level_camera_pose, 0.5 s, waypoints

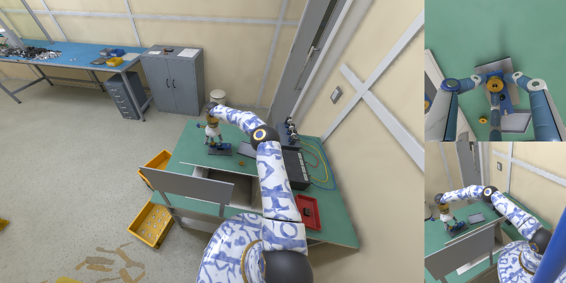R 4 696 603, 0 100 0, 77 0 64, 37, tips 0 -26 146, 23 13 147, -23 14 146. Base. Head 11 49. Camera 767, 0 75 66, 100 0 0
R501674401500600500577500564037t500500500i500500500m500500500 B500500500 E500500

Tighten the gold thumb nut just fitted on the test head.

R501674401500600500474500597038t500499501
